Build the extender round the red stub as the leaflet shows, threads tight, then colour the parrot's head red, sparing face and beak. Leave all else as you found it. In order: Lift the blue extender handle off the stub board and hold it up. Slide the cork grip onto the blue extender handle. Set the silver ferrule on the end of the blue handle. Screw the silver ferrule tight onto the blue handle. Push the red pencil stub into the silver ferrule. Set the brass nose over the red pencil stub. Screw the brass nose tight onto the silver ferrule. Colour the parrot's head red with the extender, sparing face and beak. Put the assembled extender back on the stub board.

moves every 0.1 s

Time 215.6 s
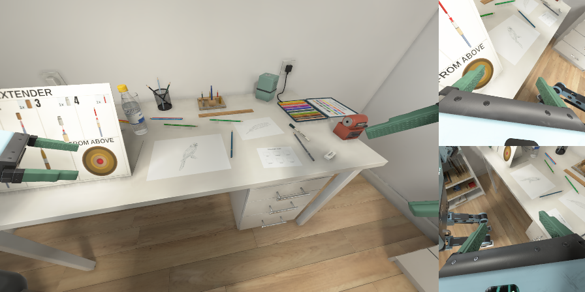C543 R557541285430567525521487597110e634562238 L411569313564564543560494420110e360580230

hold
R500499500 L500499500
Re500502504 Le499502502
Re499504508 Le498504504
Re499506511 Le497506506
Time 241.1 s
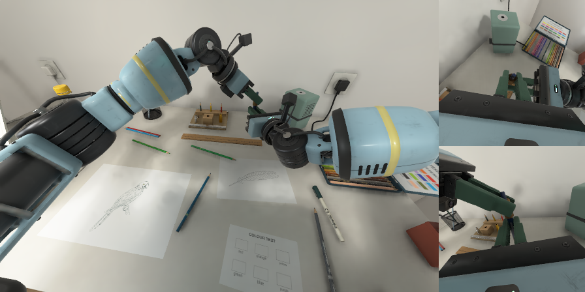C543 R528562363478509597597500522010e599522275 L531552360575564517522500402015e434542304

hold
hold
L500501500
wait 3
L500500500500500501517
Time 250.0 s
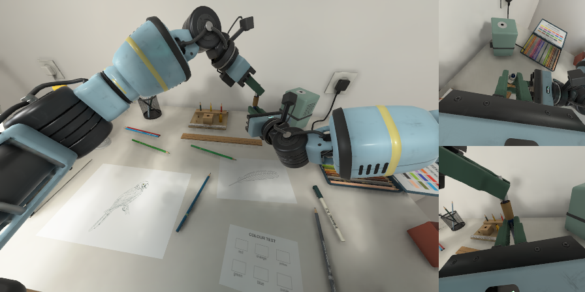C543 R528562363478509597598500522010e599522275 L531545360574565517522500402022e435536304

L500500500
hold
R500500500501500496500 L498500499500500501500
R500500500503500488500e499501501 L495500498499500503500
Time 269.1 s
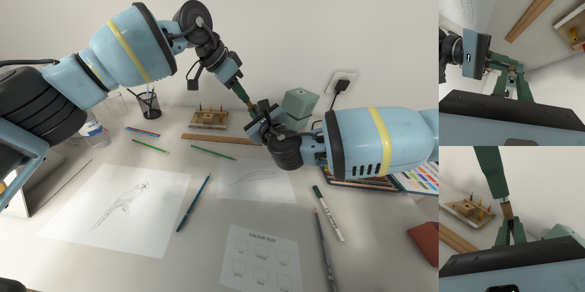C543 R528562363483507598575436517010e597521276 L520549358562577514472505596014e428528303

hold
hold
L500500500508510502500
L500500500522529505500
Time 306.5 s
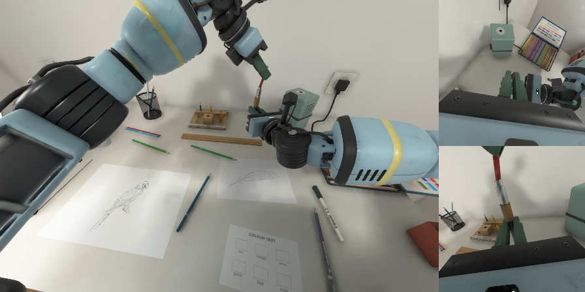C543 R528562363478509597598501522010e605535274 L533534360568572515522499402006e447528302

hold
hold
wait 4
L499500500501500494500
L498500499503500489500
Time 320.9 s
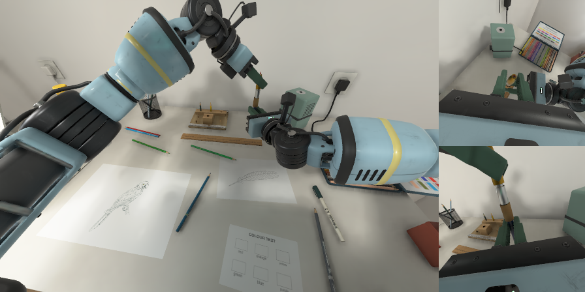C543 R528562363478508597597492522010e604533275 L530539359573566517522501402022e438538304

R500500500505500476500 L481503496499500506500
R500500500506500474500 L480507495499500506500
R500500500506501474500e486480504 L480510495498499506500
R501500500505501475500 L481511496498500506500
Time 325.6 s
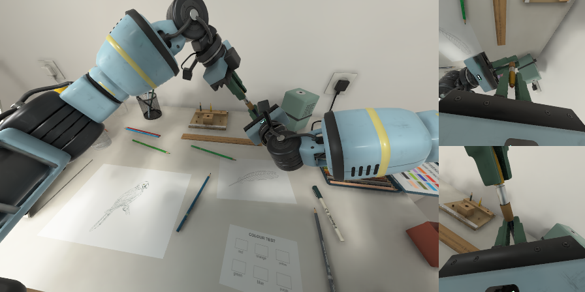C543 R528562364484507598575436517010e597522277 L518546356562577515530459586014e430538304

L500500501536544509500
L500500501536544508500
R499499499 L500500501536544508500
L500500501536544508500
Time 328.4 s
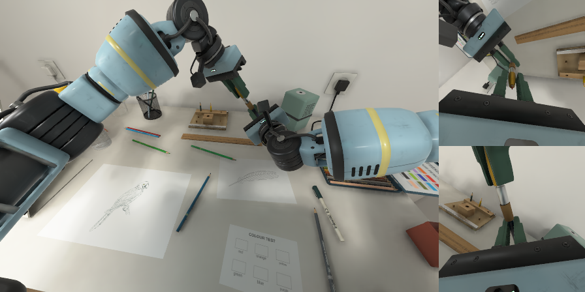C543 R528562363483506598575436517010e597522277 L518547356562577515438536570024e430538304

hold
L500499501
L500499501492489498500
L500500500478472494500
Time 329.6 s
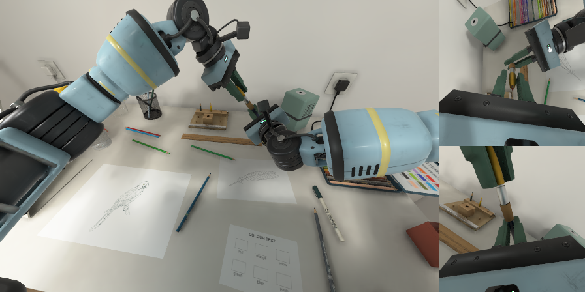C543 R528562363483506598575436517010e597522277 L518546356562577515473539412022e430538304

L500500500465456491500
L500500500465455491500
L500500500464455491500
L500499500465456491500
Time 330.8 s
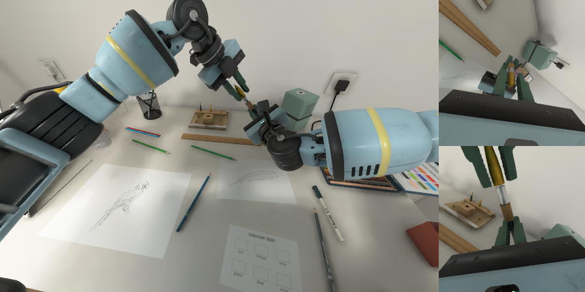C543 R528562363483506598575436517010e597522277 L518546356562577515560441553022e430538304

L500500500464455491500
L500500500464456491500
L500500500464456491500
L500500500465455491500
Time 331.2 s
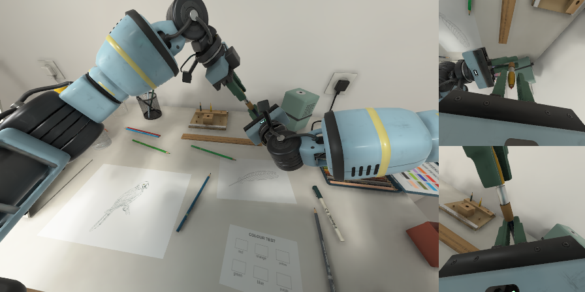C543 R528562363483506598575436517010e597522277 L518546356562577515500480598022e430538304

L500500500473465493500
L500500500487484497500
L500500500496496499500
hold
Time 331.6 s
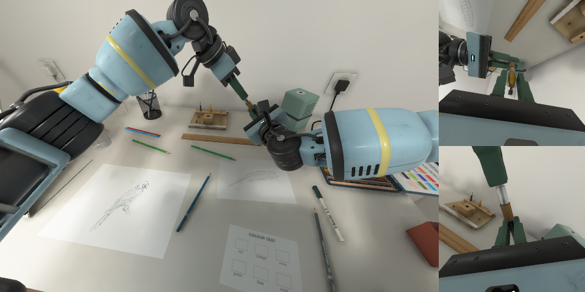C543 R528562363483506598575436517010e597522277 L518546356562577515477499597022e430538304

hold
L500500500500500500478
hold
hold
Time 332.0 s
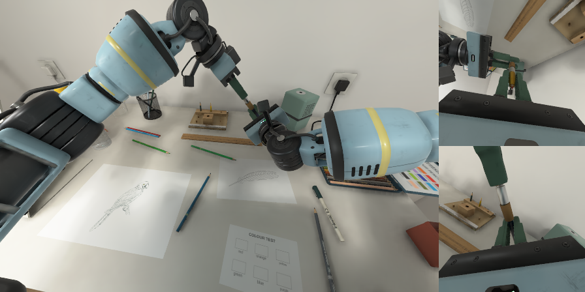C543 R528562363483506598575436517010e597522277 L518546356562577515477500597014e430538304

hold
L500500500509511502500
L500500500523528506500
L500500500532540508500
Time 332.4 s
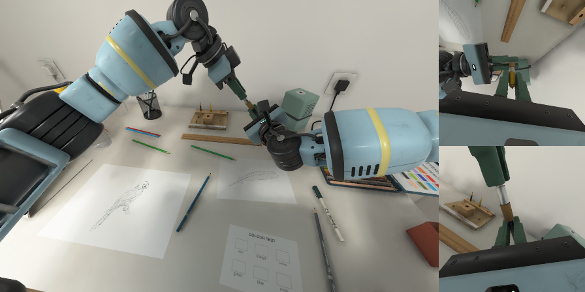C543 R528562364483506598575436517010e597522277 L518546356562577515504477597014e430538304

L500500500535544509500
L500500500536545509500
L500500500536544509500
L500500501535544509500
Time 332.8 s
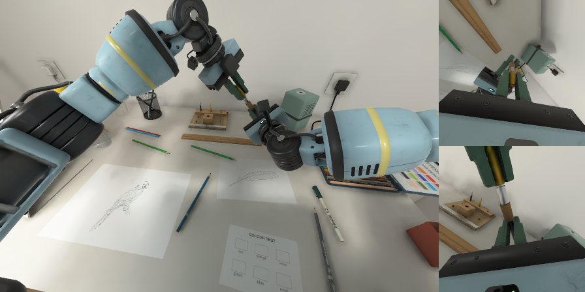C543 R528562364484506598575436517010e597522277 L518546356562577515563440549014e430538304

L500500501536544509500
L500500501536544508500
L500500500536544508500
L501500501536544509500
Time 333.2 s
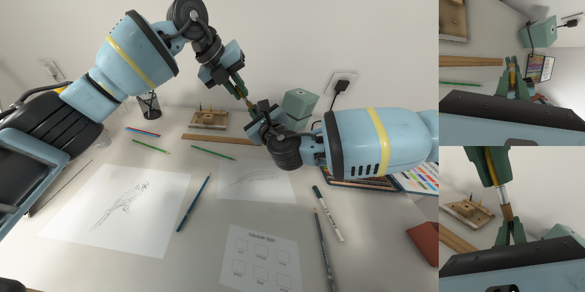C543 R528562364484506598575436517010e597522277 L518546356562577515576445466014e430538304

L501500501536544509500
L501500500535545508500
L500500500536545508500
L501499500536544508500
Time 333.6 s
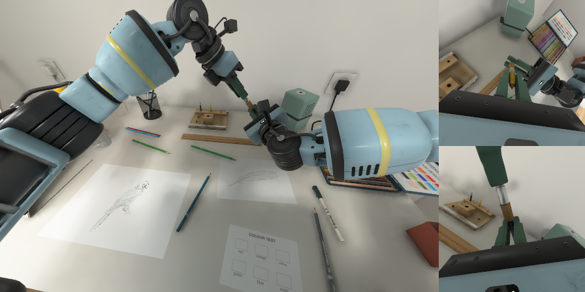C543 R528562364484506598575436517010e597522277 L518547356562577515535490407014e430538304

L501499500535544509500
L501500500536545509500
L501500500536545508500
L501500500535545509500
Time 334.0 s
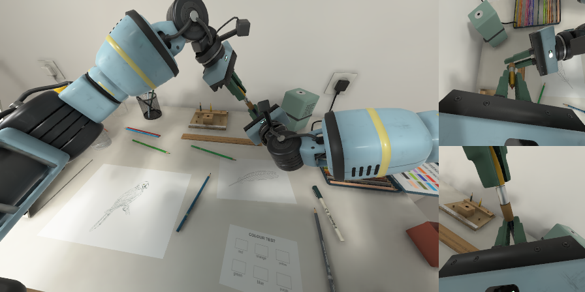C543 R528562363483506598575436517010e597522277 L518547356562577515469542415014e430538304

L501500500535545509500
L501500500535545508500
L501500500535545508500
L501500500536545509500
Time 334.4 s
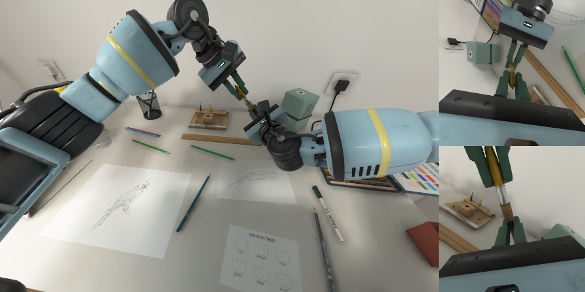C543 R528562363483506598575436517010e597522277 L518547356562577515424563484014e430538304

L501500499536544509500
L501500499535544508500
L501500500535545508500
L500500500527534507500
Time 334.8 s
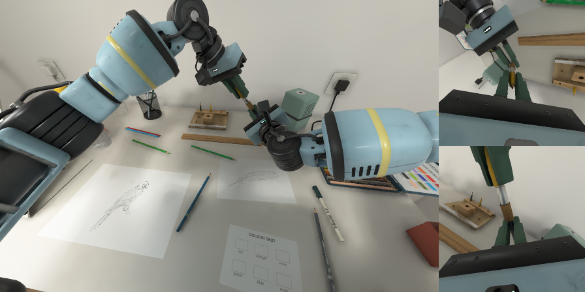C543 R528562363483506598575436517010e597522277 L518546356562577515433541562014e430538304

L500500500513516503500
hold
hold
L500500500500500500500
L500500500500500500510
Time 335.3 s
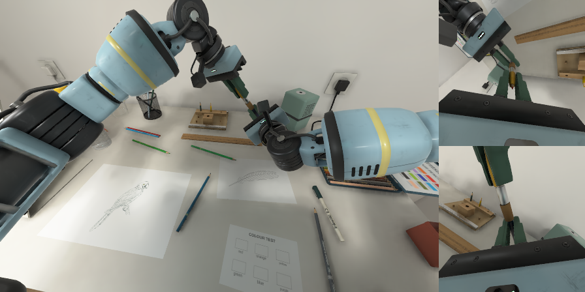C543 R528562363483506598575436517010e597522277 L518546356562577516438536570014e430538304

L500500500500500500508
hold
hold
L500500500492490498500
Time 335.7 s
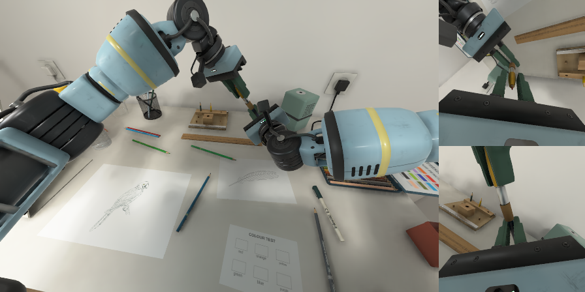C543 R528562363483506598575436517010e597522277 L518546356562577516438536570022e430538304

L500500500478472494500
L500500500468460492500
L500500500465456491500
L500500500465455491500
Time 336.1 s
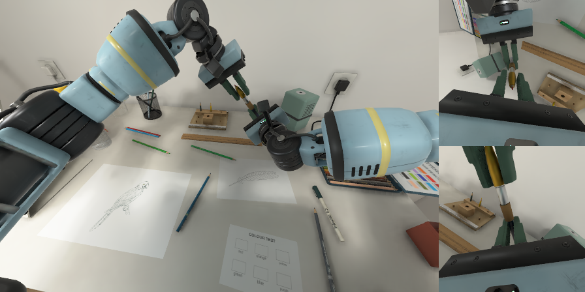C543 R528562363483506598575436517010e597522277 L518546356562577515421561511022e430538304

L500500500464455491500
L500500500464455491500
L500500499465456491500
L500500499465456491500
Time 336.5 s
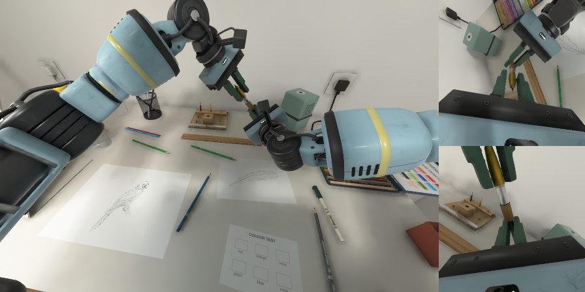C543 R528562363483506598575436517010e597522277 L518547356562577515450553431022e430538304

L500500500465455491500
L500500500465455491500
L500500500465456491500
L500500500465456491500
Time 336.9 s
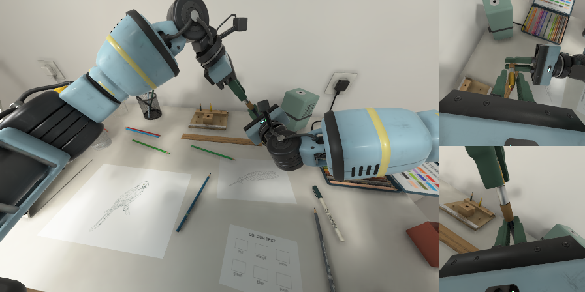C543 R528562363483506598575436517010e597522277 L518547356562577515515507401022e430538304

L501500500465455491500
L501500500464455491500
L500500500464455491500
L500500500465455491500
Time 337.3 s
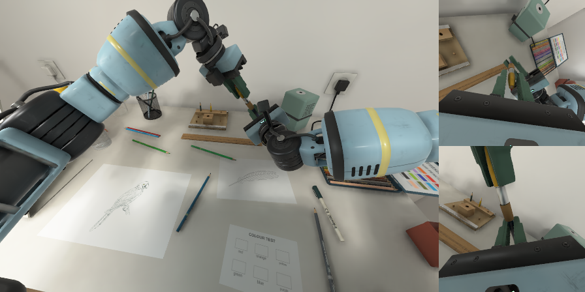C543 R528562363483506598575436517010e597522277 L518547356562577515569456442022e430538304

L500500500465456491500
L500500500465456491500
L500500500465456491500
L500500500465456491500
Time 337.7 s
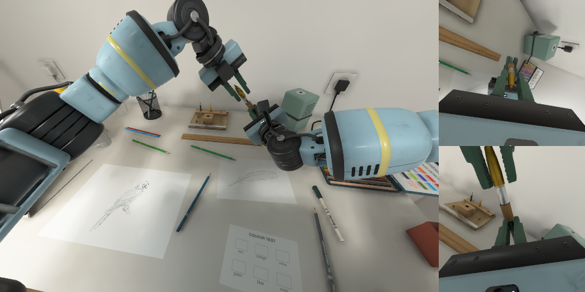C543 R528562363483506598575436517010e597522277 L518546356562577515573436524022e430538304

L499500500465456491500
L499500500464455491500
L500500500464455491500
L500500500464456491500
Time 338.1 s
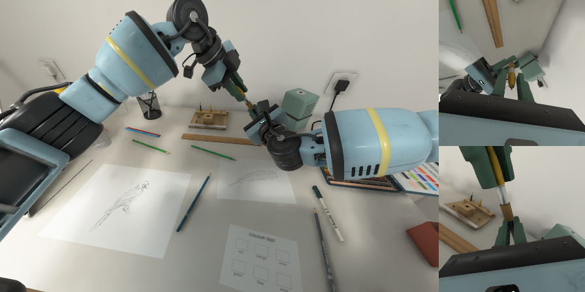C543 R528562363483506598575436517010e597522277 L518546356562577516525462589022e430538304

L500500500465456491500e503504501
L500500500473466494500
L501501500487484497500
hold
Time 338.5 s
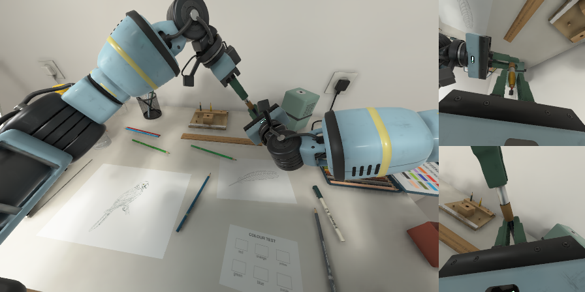C543 R528562363483506598575436517010e597522277 L518546356562577516477499597022e431539304

hold
L499500500500500500500
hold
L500500500
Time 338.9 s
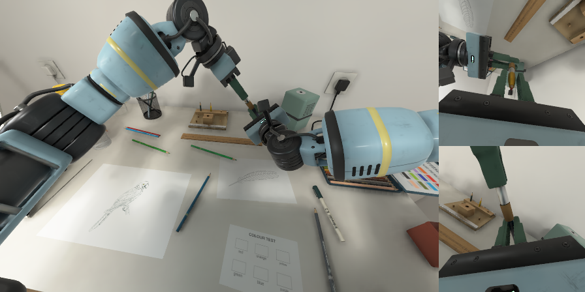C543 R528562363483506598575436517010e597522277 L518546356562577516477499597022e430539304

L500500500500500500478
hold
hold
hold
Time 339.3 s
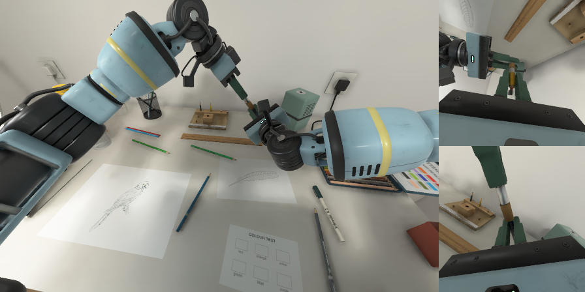C543 R528562363483506598575436517010e597522277 L518546356562577516477499597014e430539304

L500500500508510502500
L501500500522528506500
L501500500532540508500
L500500500535544509500
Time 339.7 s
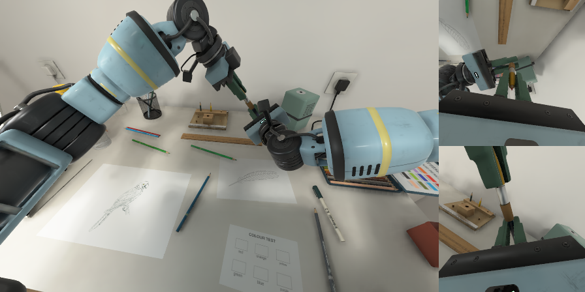C543 R528562363483506598575436517010e597522277 L518546356562577515521465591014e431539304

L500500500536545509500
L500500500536545509500
L500500500535544509500
L500500500535544509500
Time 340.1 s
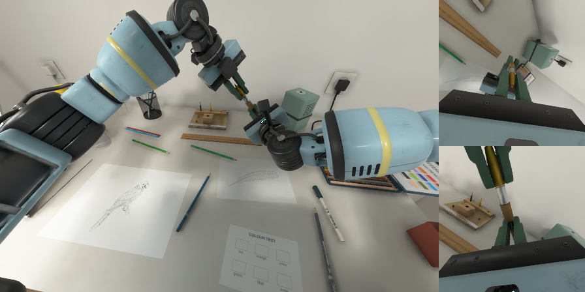C543 R528562363483506598575436517010e597522277 L518546356562577515572437529014e431539304

L500500500535544509500
L500500500536545509500
L500500500536545509500
L500500500535545508500
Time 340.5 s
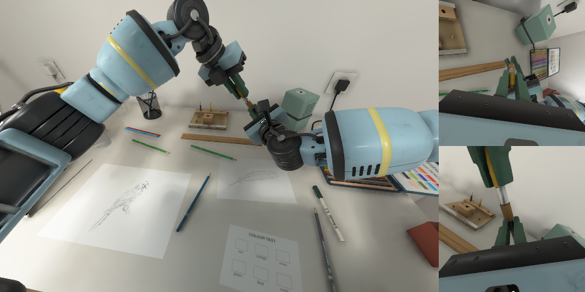C543 R528562363483506598575436517010e597522277 L518546356562577515571454446014e430538304

L501500500536545508500
L501500500536544509500
L500500500536545509500
L500500500535545509500
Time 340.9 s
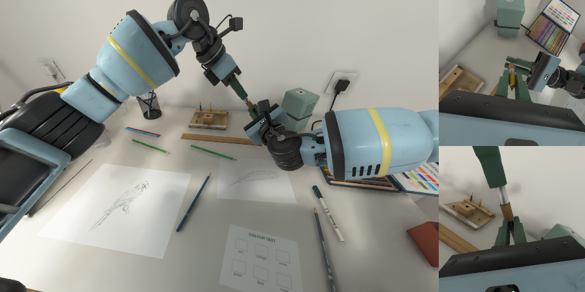C543 R528562363483506598575436517010e597522277 L518546356562577515519504402014e430538304

L500500501535544508500
L500500500536545509500
L500500500535545509500
L501500500535545509500
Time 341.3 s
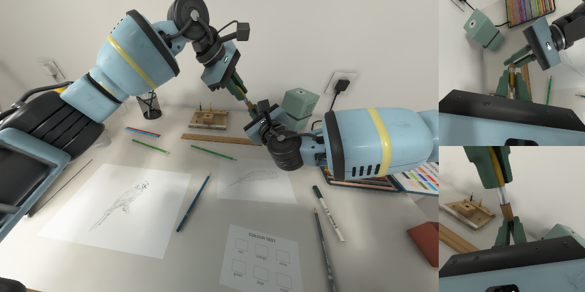C543 R528562363483506598575436517010e597522277 L518547356561577515454551427014e430538304

L501500500536545508500
L500500500536545508500
L500500500535544509500
L500500500535545509500
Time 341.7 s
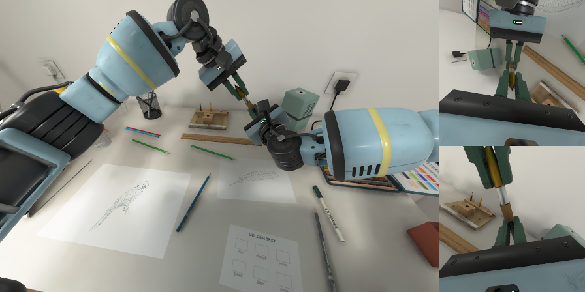C543 R528562363483506598575436517010e597522277 L518547356562577516421562505014e430538304

L500500500535545509500
L500500500536545509500
L500500500528534507500
L500500500512516503500
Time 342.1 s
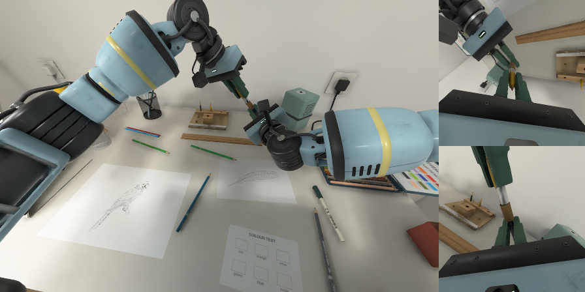C543 R528562363483506598575436517010e597522277 L518546356562577516437536569014e430538304

hold
hold
L500500500500500500500
L500500500500500500510
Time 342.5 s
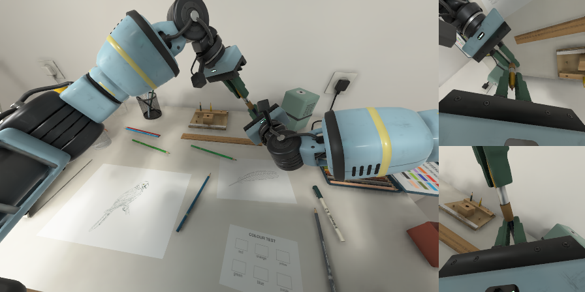C543 R528562363483507598575436517010e597522277 L518547356562577515438536570015e430538304

L500500500500500500508
hold
hold
L500500500493491498500
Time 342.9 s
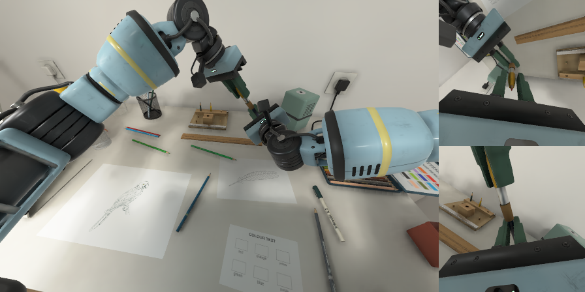C543 R528562363483506598575436517010e597522277 L518547356562577515437537568022e430538304

L500500500480474495500
L500500500471463493500
L500500500468460492500
L500500500468460491500
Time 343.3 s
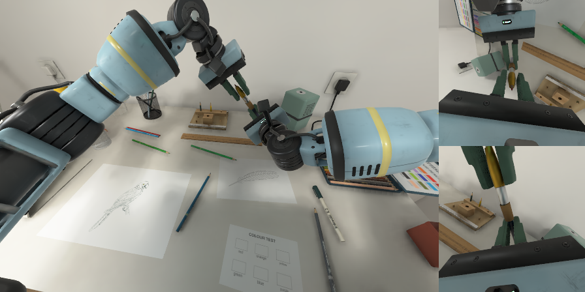C543 R528562363483506598575436517010e597522277 L518547356562577515421562506022e430538304

L500500500468460491500
L500500500468459492500
L500500500468459492500
L500500499467459492500
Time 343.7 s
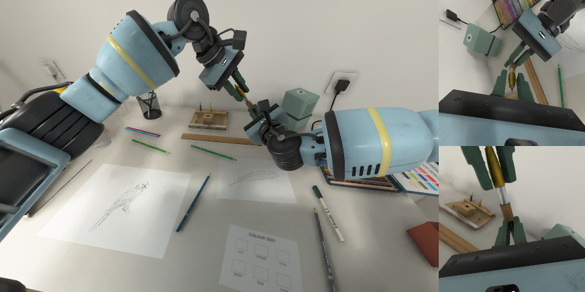C543 R528562363483506598575436517010e597522277 L518547356562577516449554433022e430538304

L500500500468460492500
L501500500468460492500
L500500500468459491500
L500500500468459491500
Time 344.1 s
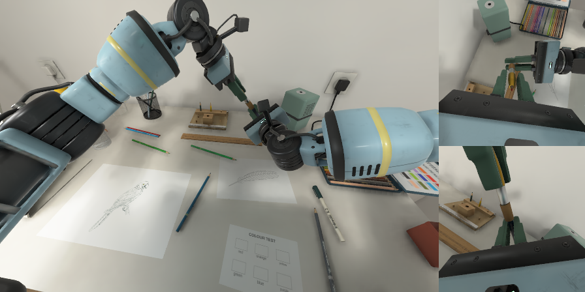C543 R528562363483506598575436517010e597522277 L518547356562577515507514401022e430538304

L500500500467459492500
L500500500475469494500
L500500500488485497500
hold
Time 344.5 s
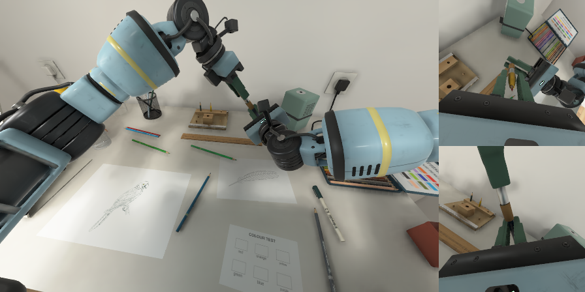C543 R528562363483506598575436517010e597522277 L518547356562577515542484411022e430538304

hold
hold
L500500500500500500478
hold
